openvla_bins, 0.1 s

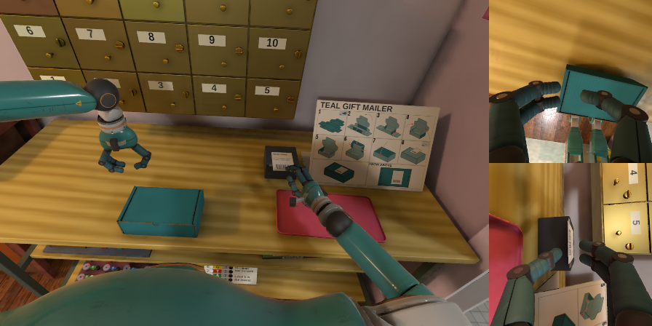R 157 38 830, -41 -54 73, 1 -81 -59, 26, tips 0 -22 145, 12 21 147, -12 21 147. L -334 17 718, -4 73 68, 99 -7 13, 26, tips 0 22 130, 12 -21 130, -12 -21 131. Base. Camera 651, 4 -75 -66

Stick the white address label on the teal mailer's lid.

125 126 132 129 128 128 52 128 128 128 128 128 128 128 128 128 128 128 128 128 128 128 53 128 128 128 128 128 128 128 128 128 128 128 128
